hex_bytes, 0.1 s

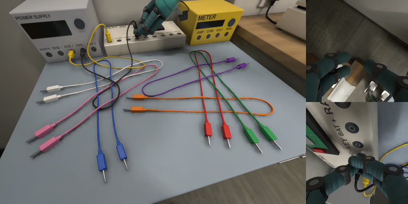R -41 166 426, -67 72 18, 5 29 -96, 0, tips 0 -6 143, 12 -4 141, -12 13 148. L -496 -1 149, -33 94 5, 66 20 72, 18, tips 0 18 146, 12 -18 147, -12 -17 147. Base. Head -15 52. Camera 237, 0 79 61, 100 0 0

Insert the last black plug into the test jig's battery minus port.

80980280B800800800FFF800800800800800800800800800800800800800800800DAF800800800800800800800800800800800800800800
